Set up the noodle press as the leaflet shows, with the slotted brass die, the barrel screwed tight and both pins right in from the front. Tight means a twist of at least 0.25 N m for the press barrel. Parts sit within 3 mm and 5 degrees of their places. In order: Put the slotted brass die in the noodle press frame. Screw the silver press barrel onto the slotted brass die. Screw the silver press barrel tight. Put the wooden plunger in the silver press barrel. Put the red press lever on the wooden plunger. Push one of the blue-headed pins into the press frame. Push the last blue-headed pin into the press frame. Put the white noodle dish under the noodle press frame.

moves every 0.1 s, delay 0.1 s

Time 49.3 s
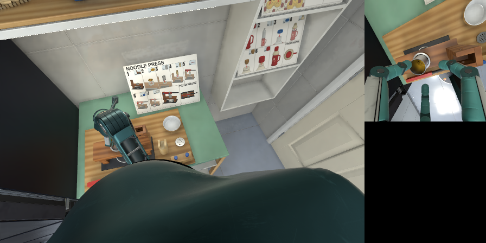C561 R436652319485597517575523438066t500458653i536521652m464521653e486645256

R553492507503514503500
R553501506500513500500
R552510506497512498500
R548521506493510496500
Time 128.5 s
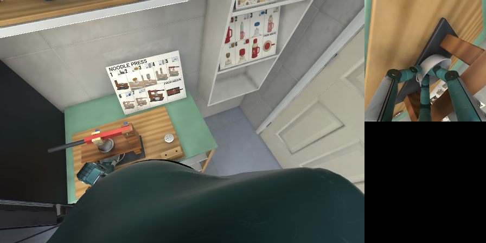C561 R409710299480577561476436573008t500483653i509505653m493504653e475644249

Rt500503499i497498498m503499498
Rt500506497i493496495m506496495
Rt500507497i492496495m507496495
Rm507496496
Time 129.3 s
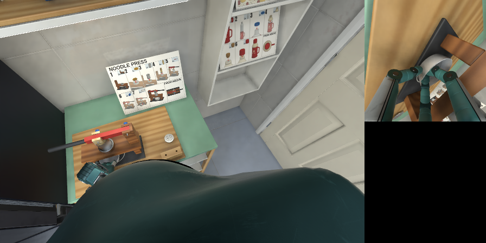C561 R409710299480577561476436573003t500485652i508504653m495503652e475644249

R507498503
R509498503
R509499503
R509501502
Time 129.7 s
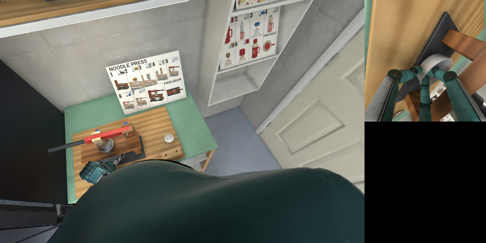C561 R412710300480577561476436573004t500484653i508504653m495503652e478645248

R507501502
R504501501
hold
hold
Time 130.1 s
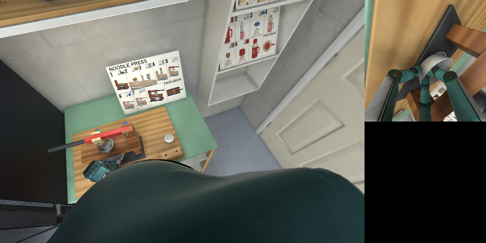C561 R414710301480577561476436573003t500485652i508504653m495503652e479645248

Rt500505498i494497497m504497497
Rt500500499i501501498m497502499
Rt500496500i508505500m489506500
Rt500494500i511506500m487508501
Rt500495500i511506501m487508501
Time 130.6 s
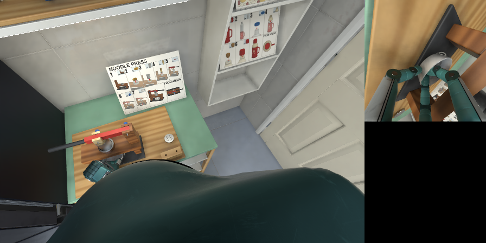C561 R414710301480577561476436573016t500481652i513508652m488507651e479645248

Ri506503500m490506501
Ri502501500m493504500
Rm496503501
R500497500
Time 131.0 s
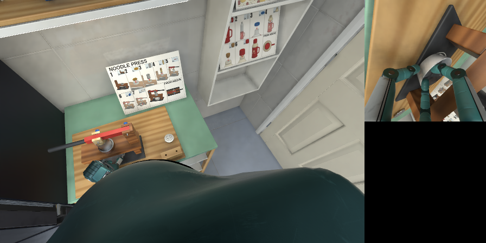C561 R414710301480577561476436573029t500478652i519511652m478513652e479645248

R500492498m499500501
R499489495500501500500m502499500
R499490491500503500500m504498499
R499493488500505500500
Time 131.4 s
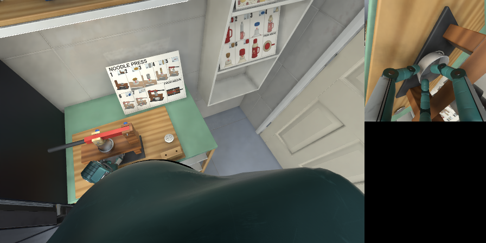C561 R414707299481577561478436574029t500478652i519511652m479512653e479645247

R499497486500506500500
R499499486500506500500m501499500
R499500487500506500500
R499500491500504500500
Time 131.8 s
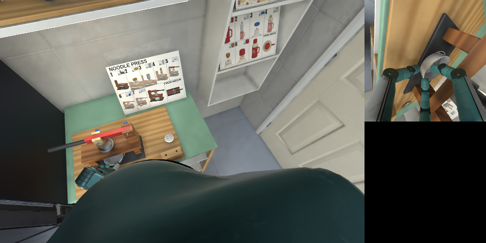C561 R414706293487577563484436575027t500478652i519511652m481511652e480646245

R499501496
hold
R500500500
hold
R501503500500499500500
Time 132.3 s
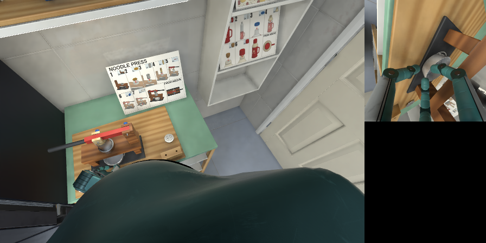C561 R414706292488577563485436575027t500478652i519511652m481511652e479646245

R503509501500497500500
R505513503500495500500
R504513506500494501500
R502510508
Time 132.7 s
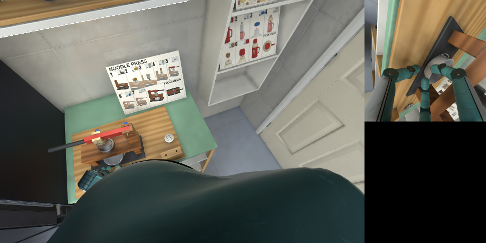C561 R415711293484577562481436574027t500478652i519511652m481511652e481646245

R499504511500498500500
R497501512
R497500511
R497500510
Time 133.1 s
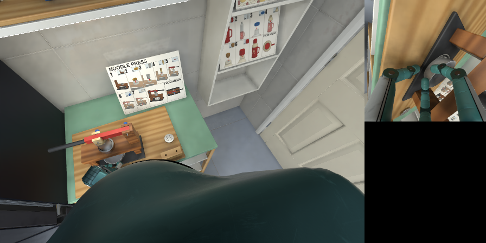C561 R414712298483577562479436574027t500478652i519511652m481511652e479645247

R497499509
R498499506
hold
hold
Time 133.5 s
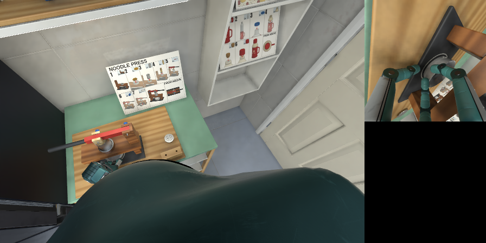C561 R413712300483577562480436574027t500478652i519511652m481511652e478645248

R500500500
hold
R501500496t500494500i505503500m494503500
R504499489t500488500i510506500m488507500
R507495480t500485500i514508500m486508500
R510489471
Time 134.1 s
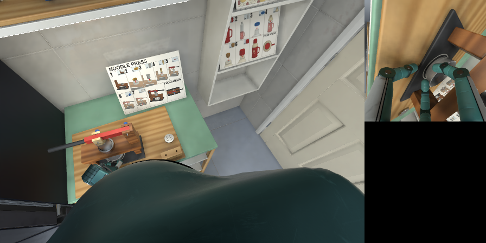C561 R415711296483577562480436574048t500467652i527516652m472516652e481646246

R510482468
R510475470
R508470474
R507468478
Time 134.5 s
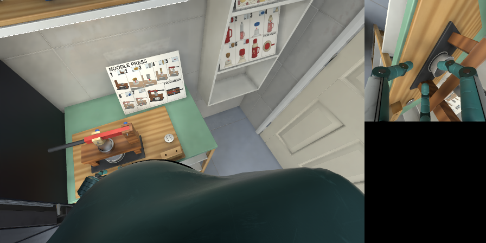C561 R419701283482577562480436574060t500462652i533519652m467519652e488647241

R506472483
R504480488
R502489493
R501495497
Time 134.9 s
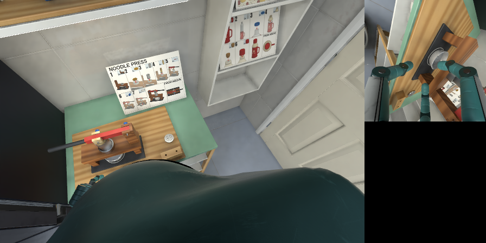C561 R421692277482577562480436574060t500462652i533519652m467519652e491647240

hold
hold
hold
hold
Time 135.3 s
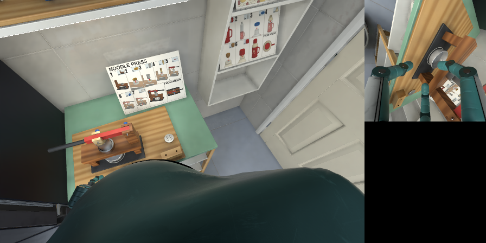C561 R421692277483577562480436574060t500462652i533519652m467519652e491647240

hold
hold
hold
hold
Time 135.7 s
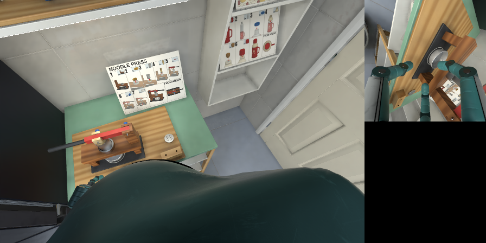C561 R421692277483577562480436574060t500462652i533519652m467519652e491647240

done
